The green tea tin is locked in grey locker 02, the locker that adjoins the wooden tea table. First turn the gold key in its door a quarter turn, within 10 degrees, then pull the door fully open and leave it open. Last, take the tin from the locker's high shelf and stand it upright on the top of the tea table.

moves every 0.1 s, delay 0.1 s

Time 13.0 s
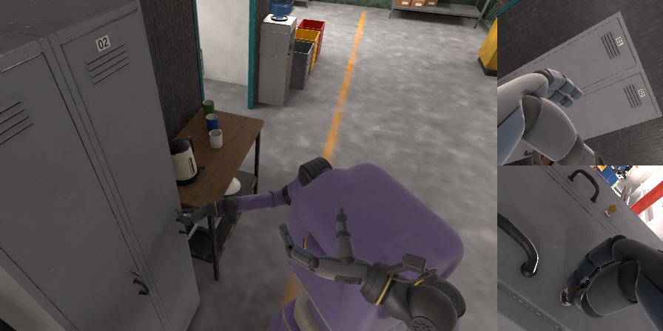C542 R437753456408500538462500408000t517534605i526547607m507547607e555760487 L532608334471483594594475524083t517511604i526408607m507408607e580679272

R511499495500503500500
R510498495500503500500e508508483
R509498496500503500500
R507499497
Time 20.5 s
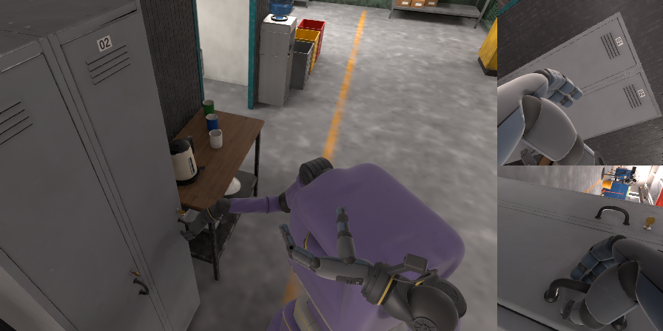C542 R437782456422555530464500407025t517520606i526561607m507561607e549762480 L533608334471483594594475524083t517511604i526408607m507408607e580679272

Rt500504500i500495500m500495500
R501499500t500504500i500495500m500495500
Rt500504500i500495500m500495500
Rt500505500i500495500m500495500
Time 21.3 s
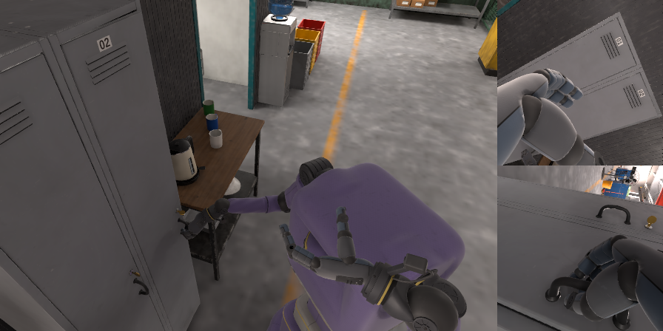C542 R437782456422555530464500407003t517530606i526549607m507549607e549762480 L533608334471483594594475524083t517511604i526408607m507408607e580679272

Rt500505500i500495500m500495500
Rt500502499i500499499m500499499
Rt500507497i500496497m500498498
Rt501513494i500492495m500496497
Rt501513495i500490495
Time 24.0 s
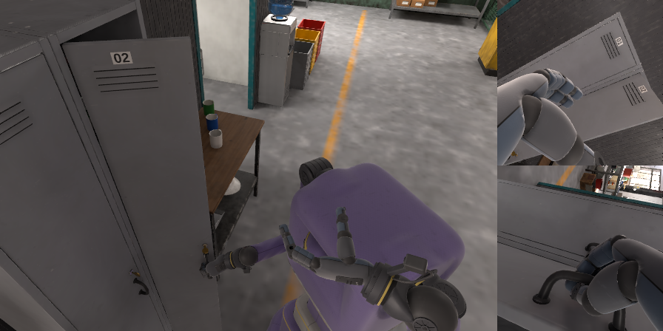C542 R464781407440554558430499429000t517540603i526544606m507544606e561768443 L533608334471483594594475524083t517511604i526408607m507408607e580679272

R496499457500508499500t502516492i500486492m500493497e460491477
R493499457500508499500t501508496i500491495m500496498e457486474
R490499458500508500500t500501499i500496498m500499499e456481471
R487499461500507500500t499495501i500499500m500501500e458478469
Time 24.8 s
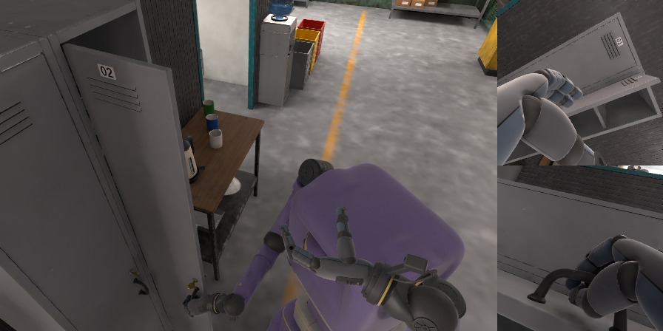C542 R453781374456554572414500449000t516536604i526547607m507547607e529752420 L533608334471483594594475524083t517511604i526408607m507408607e580679272

R492498486499502499500t502518492i500485492m500491496e485479483
R495498492t503522489i500482489m500490495e489485488
R497499497500501499500i500484490e492490494
R499499498t503519490i500484490m500491495e493493496
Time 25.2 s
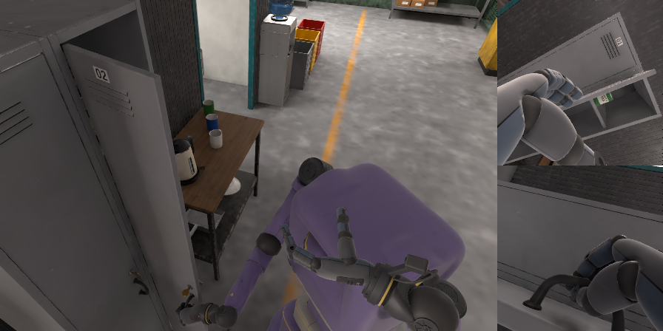C542 R450781370458554573413500451000t517540603i526545606m507545606e524746415 L533608334471483594594475524083t517511604i526408607m507408607e580679272

R499499499e494493496
R499499499e495493496
R500499499e495493496
R500499500500501499500e497495497
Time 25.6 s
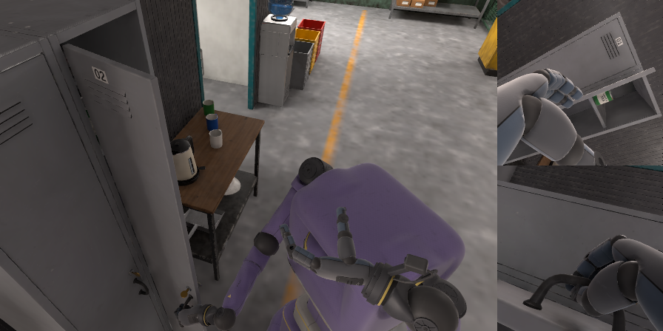C542 R449781369459554573413500451000t517540603i526544606m507544606e523744415 L533608334471483594594475524083t517511604i526408607m507408607e580679272

hold
Rm500492496
hold
Rt502514493i500488493m500494497
R501498501t501505498i500496498m500498499
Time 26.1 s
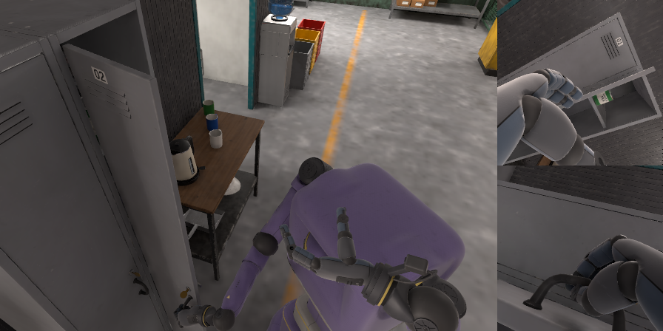C542 R449781369460554574412500452000t517539603i526545606m507545606e522743414 L533608334471483594594475524083t517511604i526408607m507408607e580679272

Rt500499500i500501500m500501500
Rt500497500i500503500m500503500
Rt500495500i500505500m500505500
Rt500483502i500513500m500509500
Rt500485502i500513500m500512500
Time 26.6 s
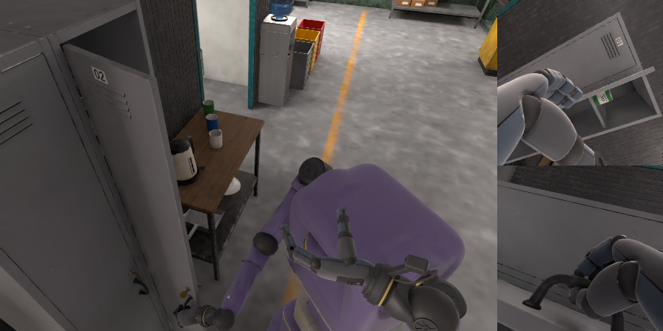C542 R449780369460555574412500452001t517534604i526551606m507551606e522743414 L533608334471483594594475524083t517511604i526408607m507408607e580679272

Rt500488502i500509500
Rt500494501
hold
hold
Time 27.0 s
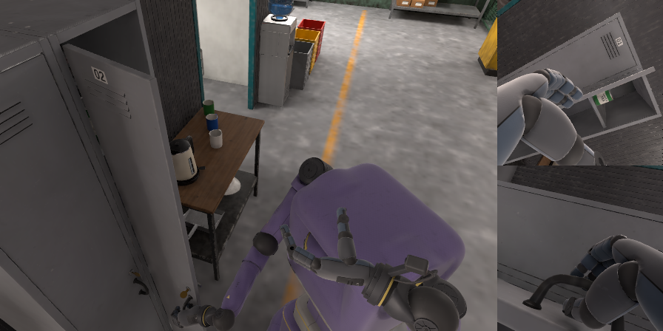C542 R449781369460555574412500452023t517521606i526560606m507560606e522743414 L533608334471483594594475524083t517511604i526408607m507408607e580679272

Rt500499500
Re497497501
R501498501
hold
hold
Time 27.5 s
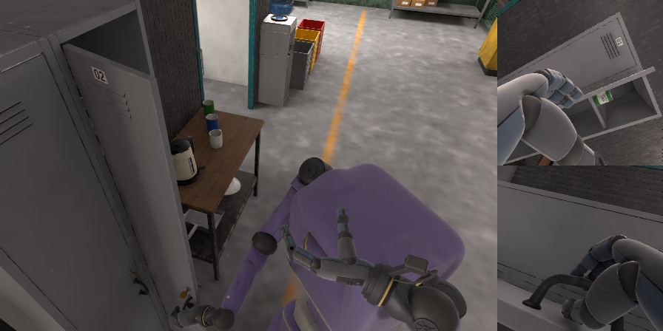C542 R449780369460555574412500452023t517521605i526560606m507560606e521743414 L533608334471483594594475524083t517511604i526408607m507408607e580679272

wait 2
R501498500e497496500
R504495495e495492496
R506491489e497488491
R509488484e498486486
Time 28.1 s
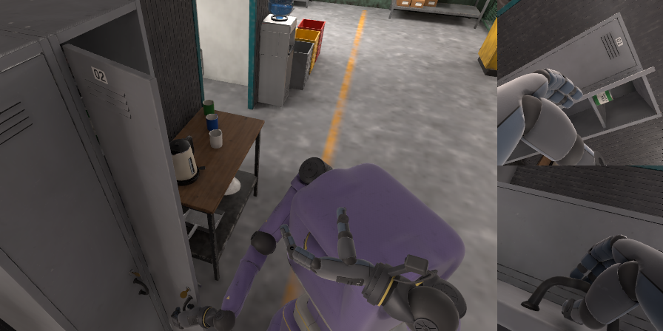C542 R450779366460554574412500452023t517521605i526560606m507560606e520740413 L533608334471483594594475524083t517511604i526408607m507408607e580679272

R510486482e499484484
R508488484e499485484
R506490488e500487487
R504494494e500492492
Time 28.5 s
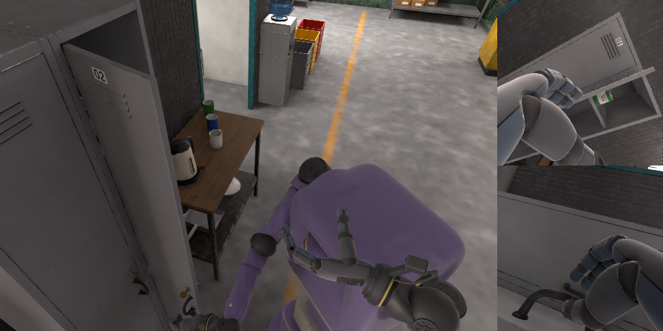C542 R454774358460554574412501452023t517521605i526560606m507560606e520735407 L533608334471483594594475524083t517511604i526408607m507408607e580679272

Re500496497
hold
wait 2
R501498502500500501500
R501499503
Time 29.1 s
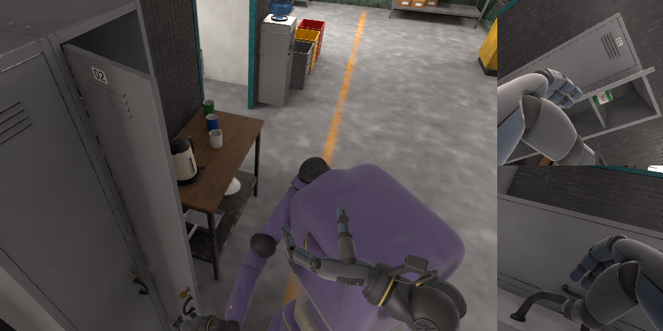C542 R454774358460555574412500452023t517521605i526560606m507560606e519734406 L533608334471483594594475524083t517511604i526408607m507408607e580679272

hold
hold
hold
R502496499499497499500t500488500i500512500m500512500
R505494496498493499500t500476500i500524500m500519501e494503510
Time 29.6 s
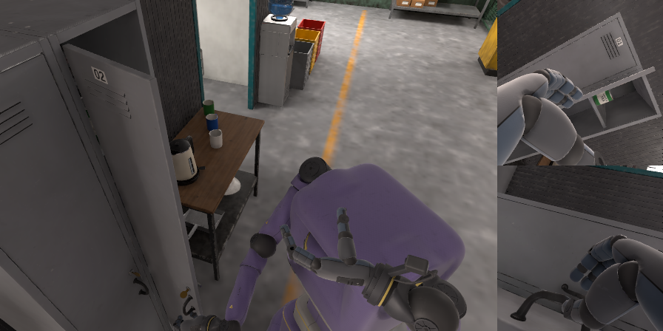C542 R454774358459554573413500451024t517521605i526560606m507560606e519735407 L533608334471483594594475524083t517511604i526408607m507408607e580679272

R509493493497489498500t500470499i500530500m500527500e491505516
R513491492497486497500i500523500m500520500e493510520
R518490496497484497500m500514499
R523489502496483497500
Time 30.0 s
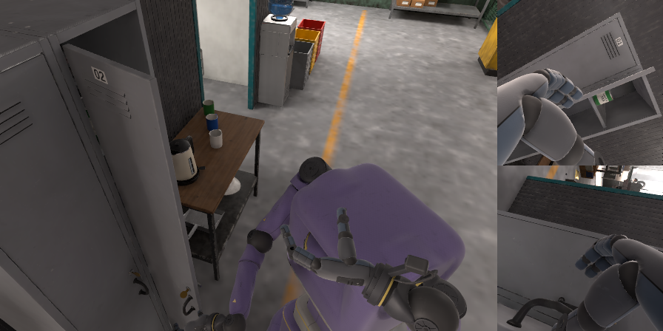C542 R458771354448559562423500436081t516492605i526588607m507588607e516740417 L533608334471483594594475524083t517511604i526408607m507408607e580679272

R529488511496483497500
R532488518497484497500t500499500
R533486528498487497500
R531483537498490497500
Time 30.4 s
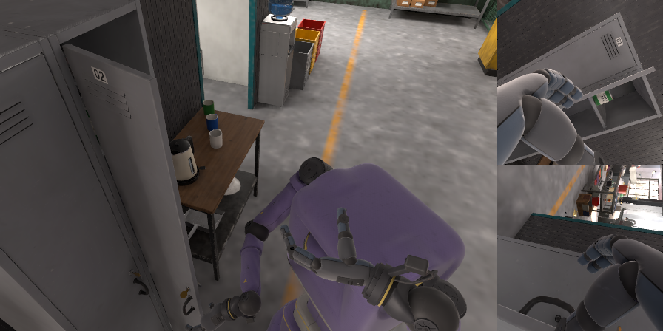C542 R471766359437564545442500419083t516489604i526592607m507592607e514747436 L533608334471483594594475524083t517511604i526408607m507408607e580679272

R526481543499494498500e496504545
R521480546499497499500e496500543
R514476545496501500500e498498540
R509470542492504500500
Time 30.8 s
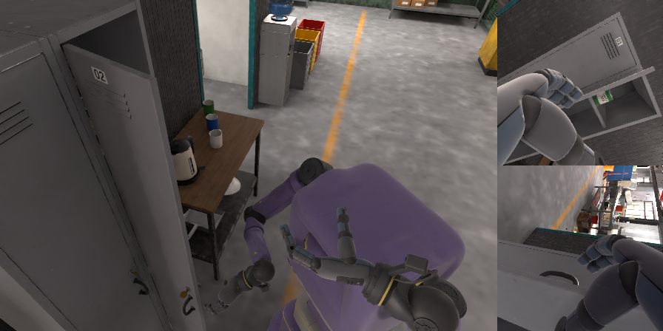C542 R481758378435566537449499414083t516489604i526592607m507592607e513748456 L533608334471483594594475524083t517511604i526408607m507408607e580679272

R502465535488506501500
R495464527485507501500
R491465520484508501500
R490466516484509501500
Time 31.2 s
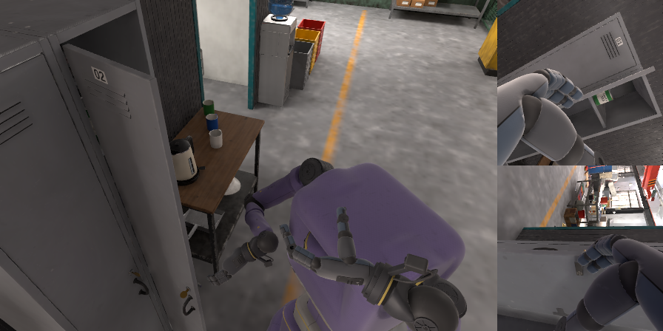C542 R481744392437572528442481420083t516489604i526592607m507592607e513746466 L533608334471483594594475524083t517511604i526408607m507408607e580679272

R490467514484509501500
R490467513484508502500e495494506
R489466514483508502500
R489467514483508501500
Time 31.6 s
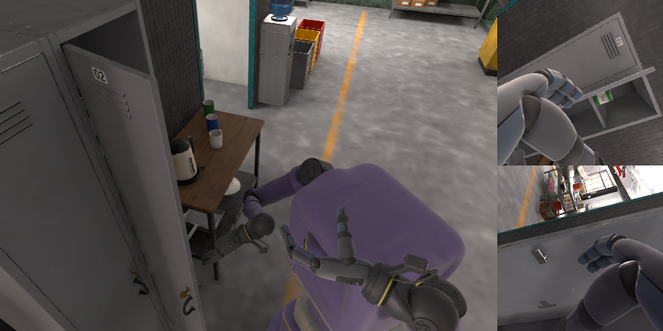C542 R477730397439577517434462435083t516489604i526592607m507592607e511744469 L533608334471483594594475524083t517511604i526408607m507408607e580679272

R490468514484508501500
R490467514485508502500
R490467514484508502500
R490468513484508501500
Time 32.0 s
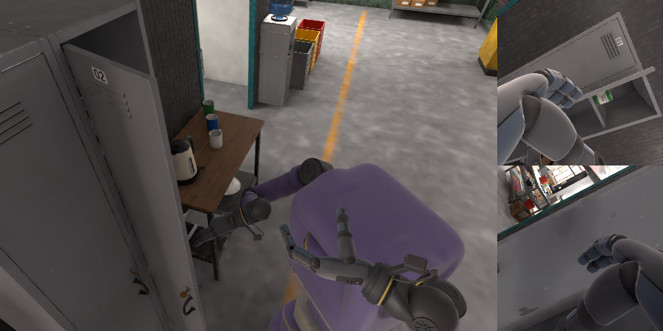C542 R471716403439579505428447455083t516489604i526592607m507592607e510742468 L533608334471483594594475524083t517511604i526408607m507408607e580679272

R490467514484508501500
R490467514484508501500
R490468514484508502500
R490468514484509502500e491491491
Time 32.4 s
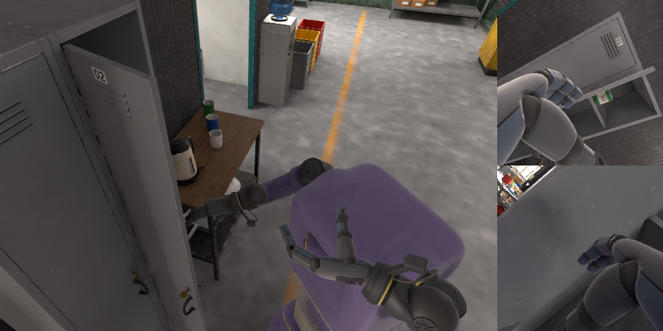C542 R467702409438578492425438478083t516489604i526592607m507592607e507740465 L533608334471483594594475524083t517511604i526408607m507408607e580679272

R490468513484509501500e490489490
R490467513484508501500
R491467514484508502500
R491468514484508502500
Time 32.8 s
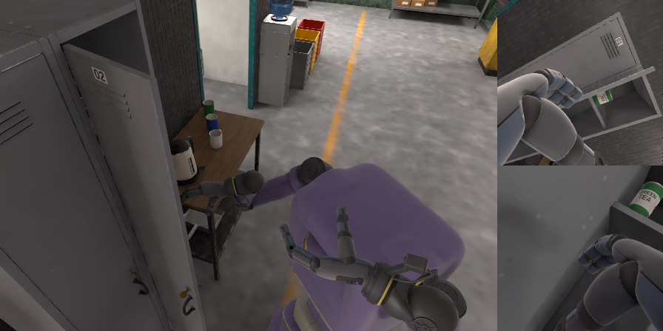C542 R462688415435574481424435504083t516489604i526592607m507592607e502735460 L533608334471483594594475524083t517511604i526408607m507408607e580679272

R490468514484508501500
R490468514484508501500
R491468514484508502500
R491468513484508502500
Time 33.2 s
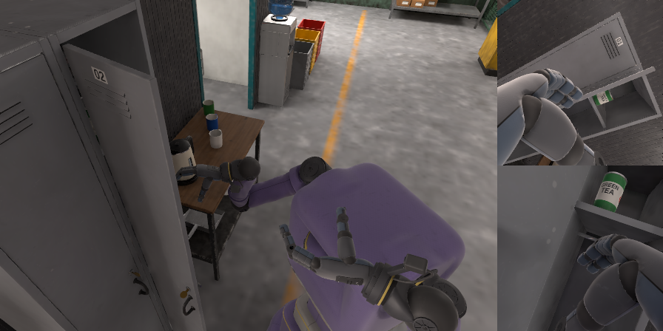C542 R457674420431567472427438529083t516489604i526592607m507592607e498728453 L533608334471483594594475524083t517511604i526408607m507408607e580679272

R491468513484509501500
R491468513484509501500
R491468514484508502500e491479491
R491468514484508502500e492478492
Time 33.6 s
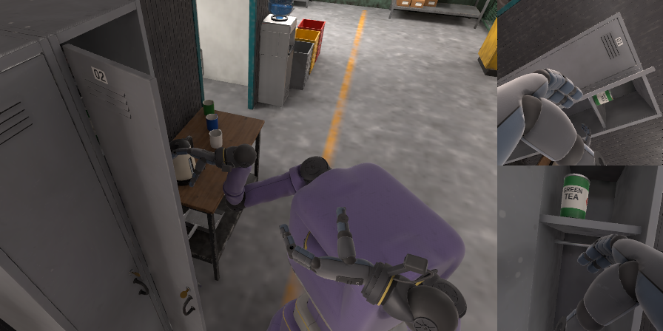C542 R452660426426558465433447553083t516489604i526592607m507592607e493719448 L533608334471483594594475524083t517511604i526408607m507408607e580679272

R491468514484508501500
R491468513484508501500
R491468513484508502500
R491468513484508502500
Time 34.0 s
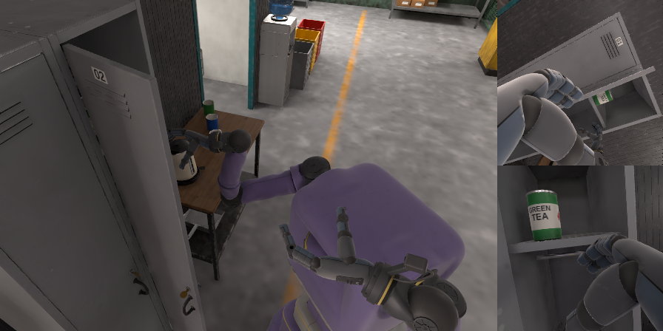C542 R447644432420546461443464573083t516489604i526592607m507592607e491708443 L533608334471483594594475524083t517511604i526408607m507408607e580679272

R491469513484509502500
R491469513484509502500
R491468513484508501500
R491469513484508501500
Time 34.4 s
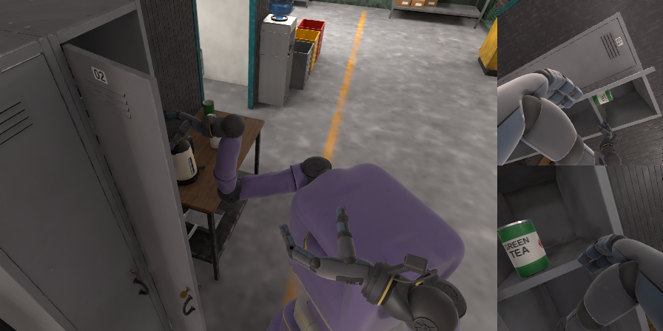C542 R442630438415535461453483587083t516489604i526592607m507592607e490695438 L533608334471483594594475524083t517511604i526408607m507408607e580679272

R493473511487507502500e500475497
R494478509489506502500
R496484507492504501500
R498489504495502500500
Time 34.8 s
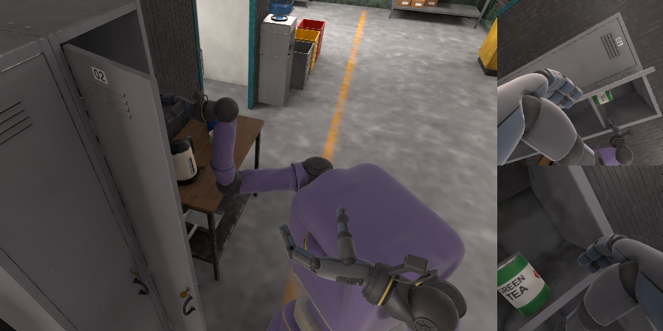C542 R439621441411527463461497592083t516489604i526592607m507592607e490686437 L533608334471483594594475524083t517511604i526408607m507408607e580679272

R500494502
hold
hold
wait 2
R502499500
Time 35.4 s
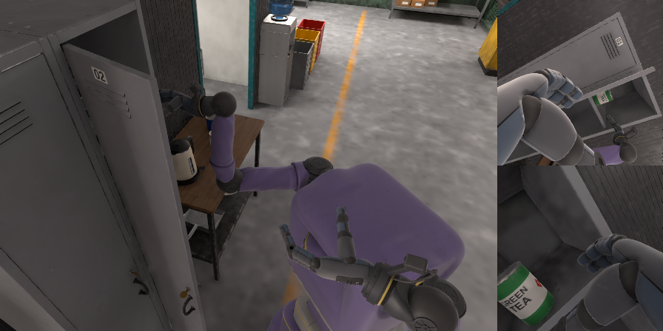C542 R438620442411526463462500592083t516489604i526592607m507592607e490684437 L533608334471483594594475524083t517511604i526408607m507408607e580679272

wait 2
R496498499
R488498498
R480497497
R474497496
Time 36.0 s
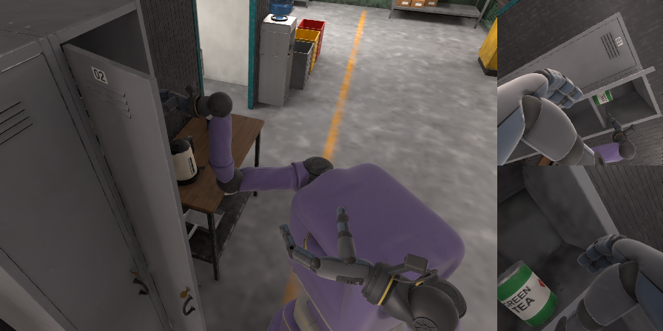C542 R433619441411527463462500592083t516489604i526592607m507592607e490683436 L533608334471483594594475524083t517511604i526408607m507408607e580679272

R468496495499501501500
R465496494
R468497495
R475497496
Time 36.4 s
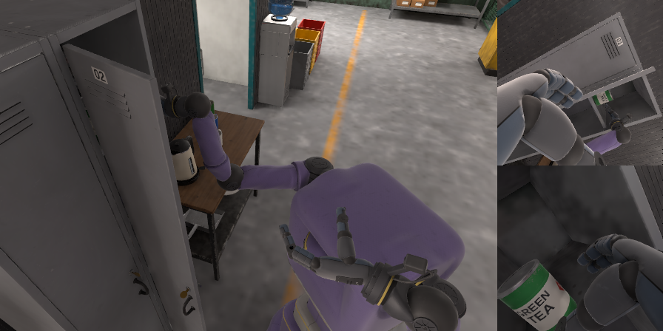C542 R416618438411526463462500593083t516489604i526592607m507592607e491679436 L533608334471483594594475524083t517511604i526408607m507408607e580679272

R483497498
R489498499
R495498500
hold
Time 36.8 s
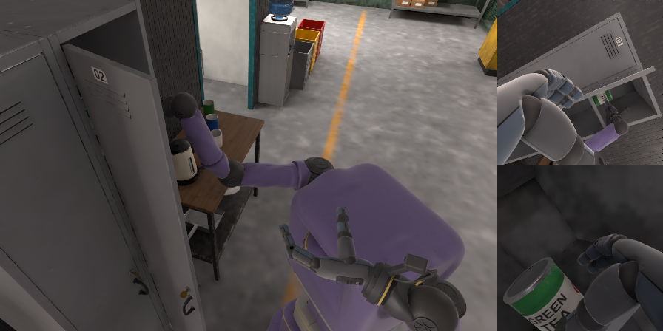C542 R411617437411526463462500593083t516489604i526592607m507592607e491676436 L533608334471483594594475524083t517511604i526408607m507408607e580679272

hold
R495499498500499500500
R487499494
R482499492500498500500
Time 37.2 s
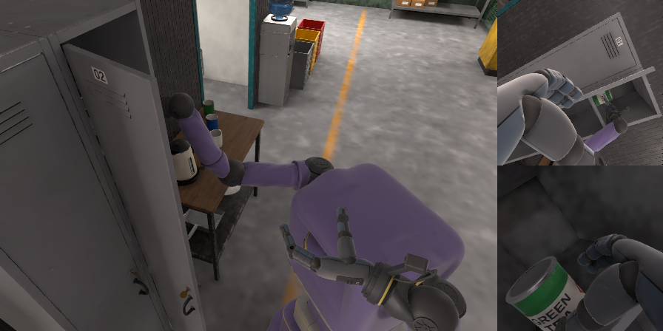C542 R408617436411526463461500592083t516489604i526592607m507592607e492674436 L533608334471483594594475524083t517511604i526408607m507408607e580679272

R481499492
R483499493500498500500
R487499494
R494498497
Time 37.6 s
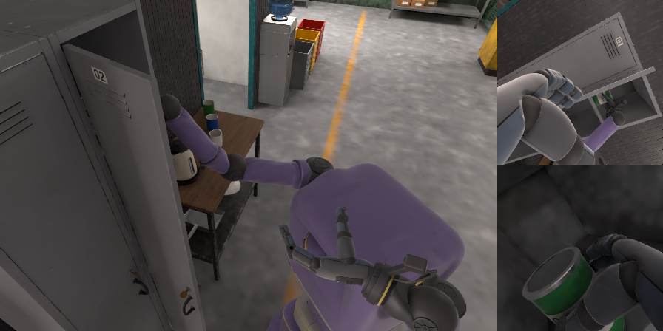C542 R400617432412526460459500591083t516489604i526592607m507592607e494667436 L533608334471483594594475524083t517511604i526408607m507408607e580679272

hold
hold
hold
Rt500513501i500488500m500488500
hold
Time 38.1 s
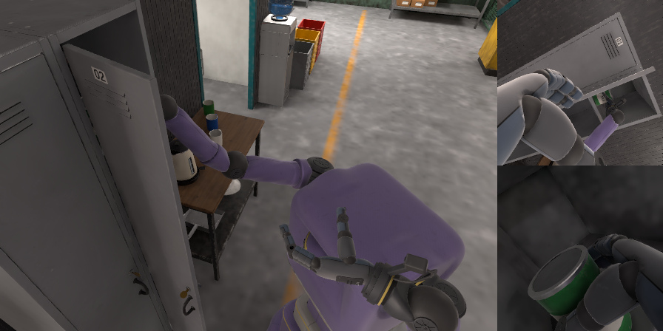C542 R399617432412526460459500591083t516489604i526592607m507592607e494667436 L533608334471483594594475524083t517511604i526408607m507408607e580679272

Rt500513501i500489500m500489500
Rt501505502i500499500m500501500
Rt501515504i500491501m500496501
Rt500522501i500483500m500492501
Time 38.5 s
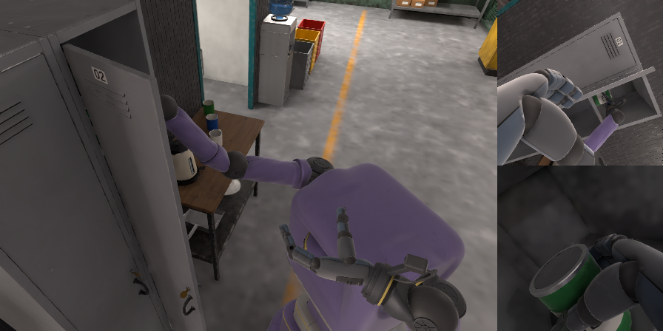C542 R399617432412526460459500591071t517499607i526585607m507585607e494667436 L533608334471483594594475524083t517511604i526408607m507408607e580679272

Rt500524501i500481500m500490501
Rt500524500i500480499m500488500
Rt500523499i500479499
Rm500488500
hold
R505495501
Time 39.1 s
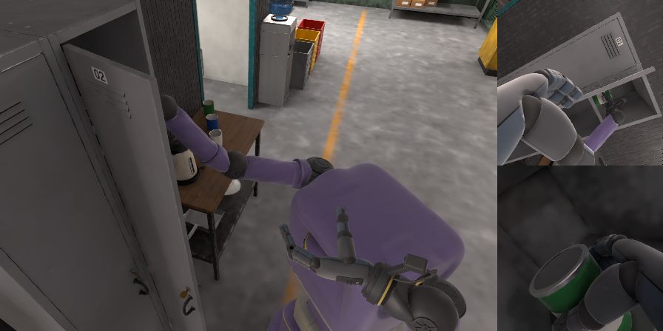C542 R399617432412526460459500591065t517502607i526583607m507583607e494667436 L533608334471483594594475524083t517511604i526408607m507408607e580679272

R511488502
R522484503
R535488504
R542494505e494521498
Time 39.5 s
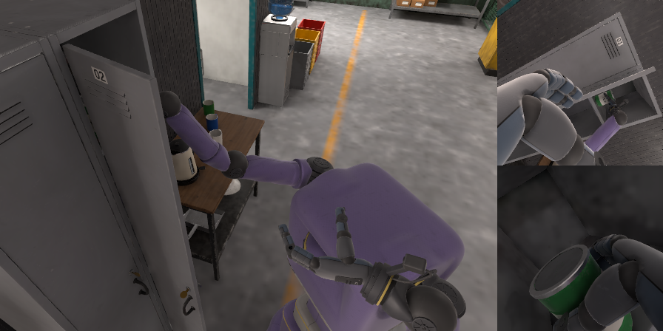C542 R405614433412526460459500591065t516501607i526582607m507582607e493669435 L533608334471483594594475524083t517511604i526408607m507408607e580679272

R547496506e495521499
R551497508e496518498
R553498508
R552502509500501500500
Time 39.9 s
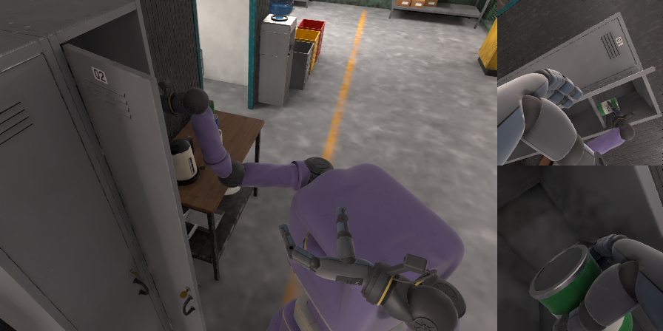C542 R426613435412526460459500591066t516501607i526582607m507582607e491677434 L533608334471483594594475524083t517511604i526408607m507408607e580679272

R546513513500503500500
R540523518501504500500
R532531522501505500500e498532499
R526535524500507499500e500535496
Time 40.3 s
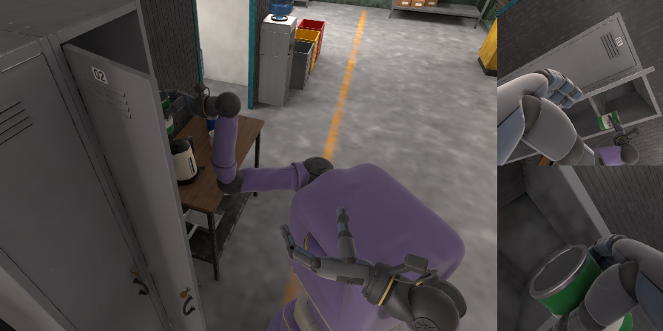C542 R445621442410525464463499593066t516501607i526582607m507582607e490688434 L533608334471483594594475524083t517511604i526408607m507408607e580679272

R523538524500507499500e502537496
R521539525500506500500
R516540526500506500500
R512540528500506499500e506541508
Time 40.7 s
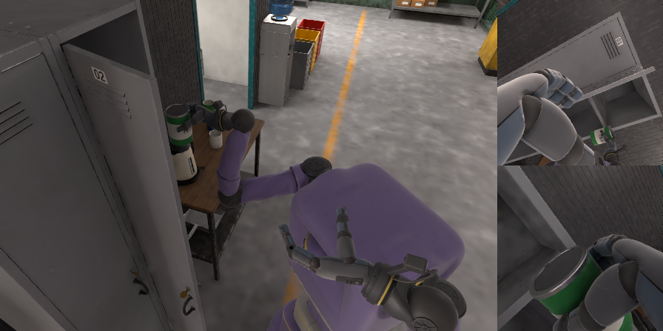C542 R454639453407525473472500596065t515501607i526582607m507582607e491705436 L533608334471483594594475524083t517511604i526408607m507408607e580679272

R508541528500505499500e509542508
R505541528500504500500e512544510
R502541528500503500500e516544512
R500540528500503500500e519543512
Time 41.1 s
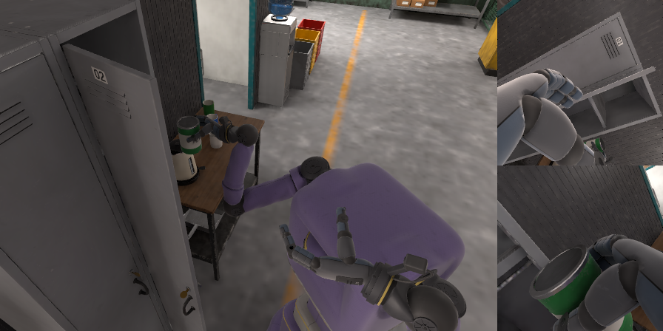C542 R456658465406526479479500598065t515501607i526582607m507582607e497724440 L533608334471483594594475524083t517511604i526408607m507408607e580679272

R498540529500503500500e522542511
R496541528500502500500e525540510
R495541528500502500500e528539514
R495540528500502500500e531537524
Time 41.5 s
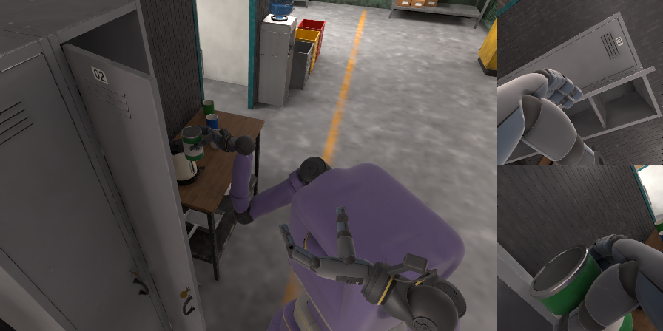C542 R454677478405526483482500598065t515501607i526582607m507582607e508742446 L533608334471483594594475524083t517511604i526408607m507408607e580679272

R495539529500502500500e532533521
R495540529500502500500e533529516
R495541528500503500500e536527521
R496541528500503500500t502523500i500481499e536523518
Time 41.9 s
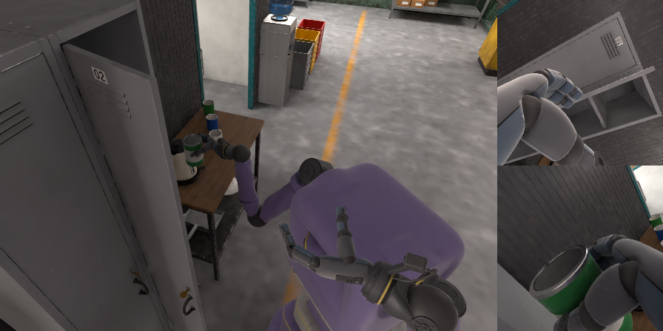C542 R451696490404526486485500599065t515501607i526582607m507582607e523756455 L533608334471483594594475524083t517511604i526408607m507408607e580679272

R497540529500503500500e534518516
R498540528e534515516
R499540528500503500500e534513520
R500541528500503500500e530510514
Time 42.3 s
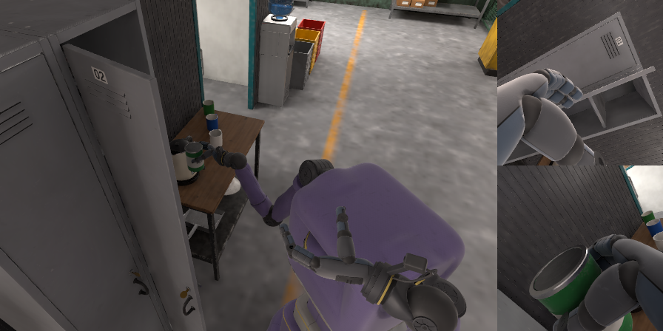C542 R448715503404526489489500599065t516501607i526582607m507582607e539763464 L533608334471483594594475524083t517511604i526408607m507408607e580679272

R501541528500503500500e529507515
R502540527500504500500e527505514
R504539527500504500500e520504507
R505540527500504500500e514503500
